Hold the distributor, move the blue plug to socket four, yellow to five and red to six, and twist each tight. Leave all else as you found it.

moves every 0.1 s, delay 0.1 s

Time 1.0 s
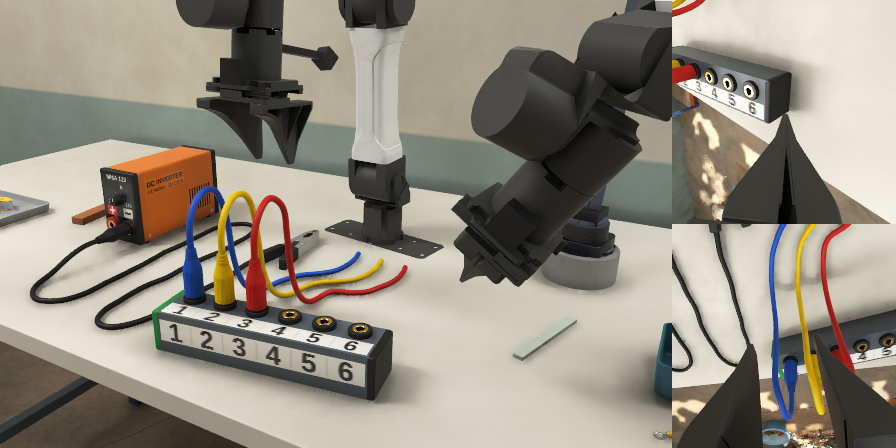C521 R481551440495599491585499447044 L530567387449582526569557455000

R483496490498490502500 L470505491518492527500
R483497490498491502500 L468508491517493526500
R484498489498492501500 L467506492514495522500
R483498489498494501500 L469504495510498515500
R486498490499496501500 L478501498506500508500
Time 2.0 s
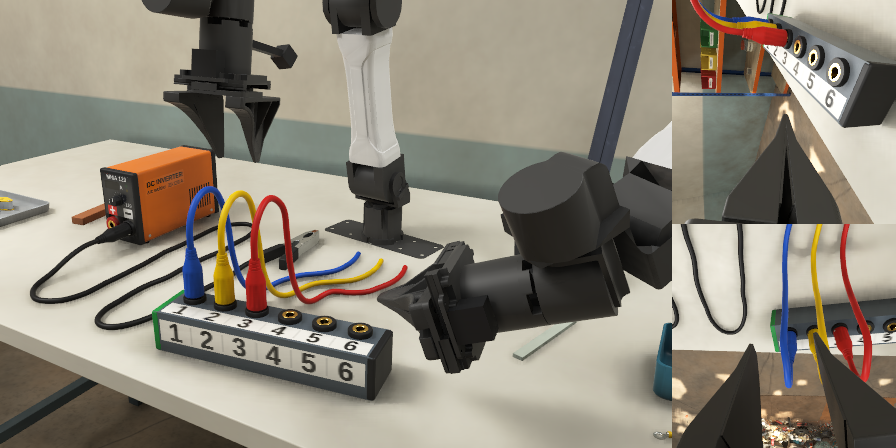C521 R471549434492599486593502463044 L509568382414537536533593485000

R497500493500501500500 L495500501500500501500
R494500482499503500500 L491502501
R487501469498509500500 L488505500500499501500
R480501458496514500500 L486508502
R475504452494518500500 L486510504
R472509451493521498500 L487510505499500501500
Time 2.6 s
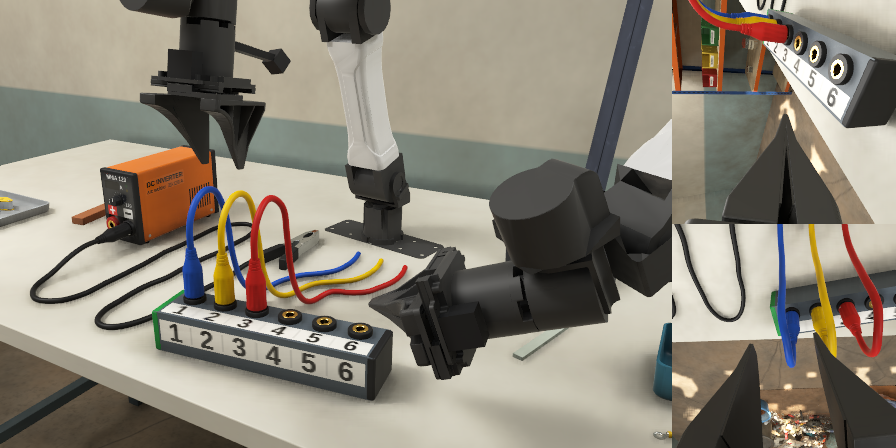C521 R467549426491598484590501457044 L507570382414536536533593485000

R476522458496521495500 L487511505
R482537470501519492500 L488511504
R489547486507515490500 L488512504
R494547497509510490500 L489512504500499500500
R498541503508514490500 L489513504
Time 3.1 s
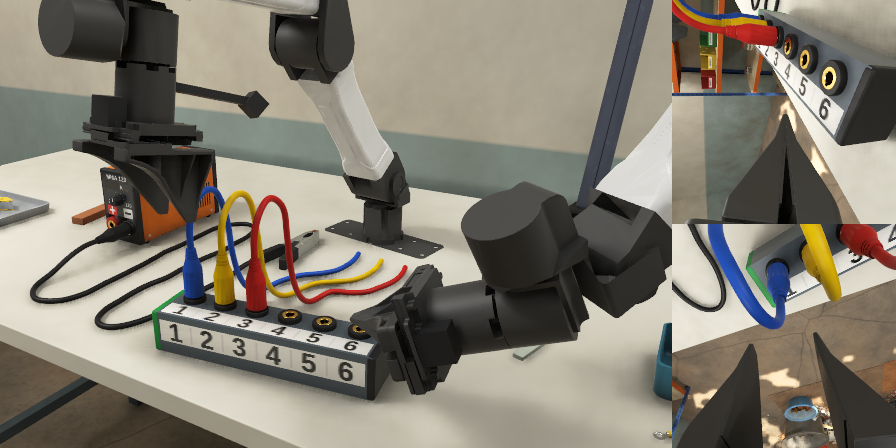C521 R457558408491598482573494432044 L502574384414536536532593484000

R500534506507524490500 L489513504
R502527507505538491500 L491513503500499501500
R504520506501550494490 L492513503
R507515505499556495500 L502526503500499495500
R508509504499560497500 L516549505502499485500
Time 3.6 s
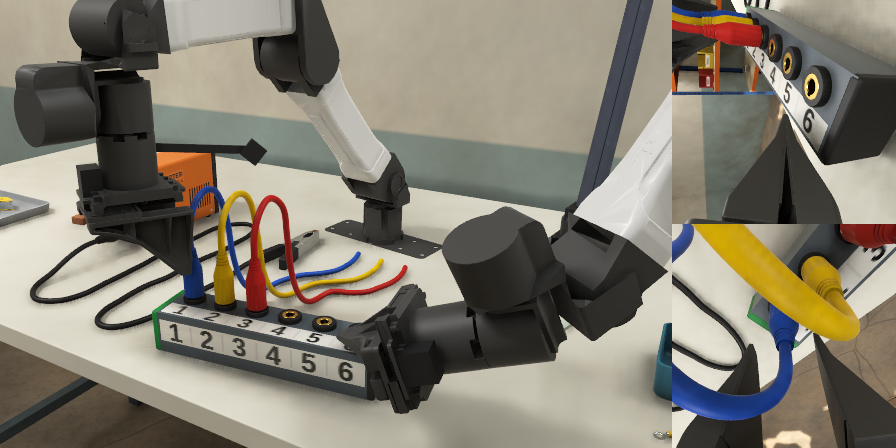C521 R456574410500600494533494406040 L499580386413536535532593484000

R506504501499556498500 L528564507502498478500
R504502500499547498500 L537580508503498471500
R503502501499531498500 L541587509503497469500
L541587509503497468500
R503502501500505499500
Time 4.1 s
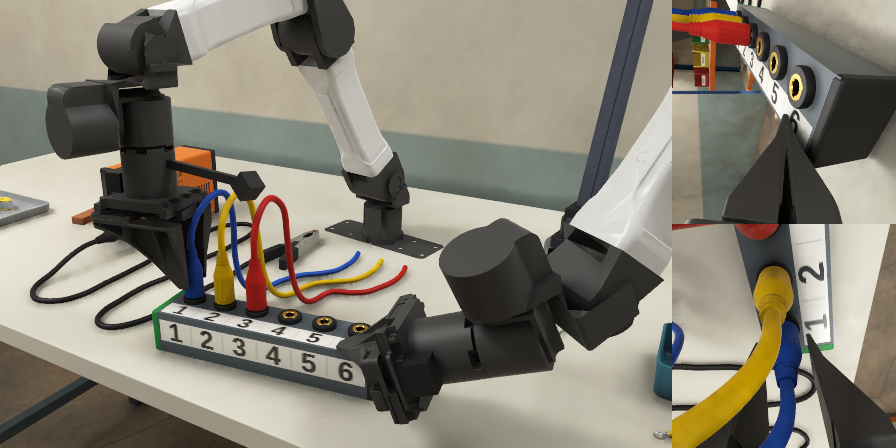C521 R458578411500600493459494409034 L500584386414538534535592484000

R503501500
hold
R505499497
R509498493502500498466
R510497491
